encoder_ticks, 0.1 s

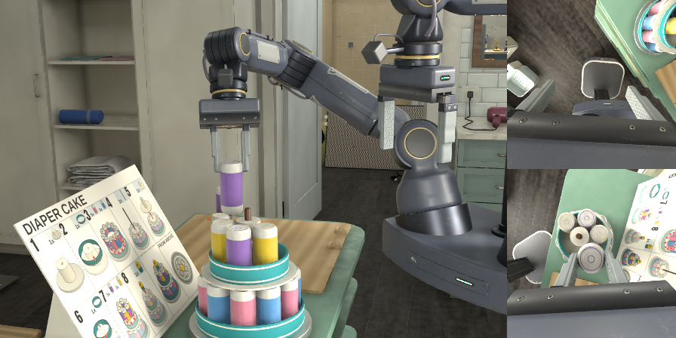R joints 35 45 74 77 -49 82 -30, 548 -171 302, 16 31 -94, 90 -43 1, 40. L joints -23 13 -1 85 -18 90 24, 416 162 375, 0 0 -100, 0 -100 0, 110. Torso joints 576. Base. Camera 1102 884 576, -48 -85 -23, -87 50 -2
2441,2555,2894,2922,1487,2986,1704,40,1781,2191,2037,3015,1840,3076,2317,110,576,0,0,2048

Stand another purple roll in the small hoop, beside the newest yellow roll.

2460,2574,2884,2960,1470,2945,1710,34,1781,2191,2037,3015,1840,3076,2317,110,576,0,0,2048
